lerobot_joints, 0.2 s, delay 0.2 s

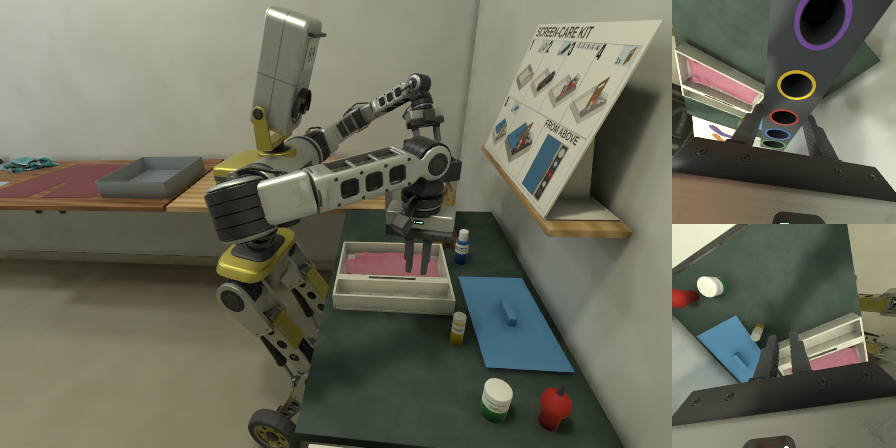R joints 126 48 -112 95 -67 94 -47, 448 -251 231, -1 0 -100, -100 1 1, 16. L joints 109 80 -80 103 -65 93 -27, 405 337 276, 26 -39 -88, 83 55 0, 55. Torso joints 343. Base. Camera 499 -783 619, -32 81 -49, 94 33 -6
{"right_j1.pos": 125.6, "right_j2.pos": 48.4, "right_j3.pos": -112.3, "right_j4.pos": 95.0, "right_j5.pos": -66.5, "right_j6.pos": 93.7, "right_j7.pos": -46.9, "right_grip.pos": 15, "left_j1.pos": 109.4, "left_j2.pos": 80.3, "left_j3.pos": -79.8, "left_j4.pos": 103.5, "left_j5.pos": -65.4, "left_j6.pos": 92.8, "left_j7.pos": -26.6, "left_grip.pos": 50, "t1.pos": 343.1, "forward.pos": 0.0, "left.pos": 0.0, "turn_left.pos": 0.0}

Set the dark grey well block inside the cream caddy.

{"right_j1.pos": 125.7, "right_j2.pos": 48.4, "right_j3.pos": -112.3, "right_j4.pos": 95.0, "right_j5.pos": -66.5, "right_j6.pos": 93.8, "right_j7.pos": -46.9, "right_grip.pos": 15, "left_j1.pos": 112.4, "left_j2.pos": 77.0, "left_j3.pos": -82.6, "left_j4.pos": 123.5, "left_j5.pos": -69.7, "left_j6.pos": 83.1, "left_j7.pos": 2.6, "left_grip.pos": 41, "t1.pos": 342.4, "forward.pos": 0.0, "left.pos": 0.0, "turn_left.pos": 0.0}
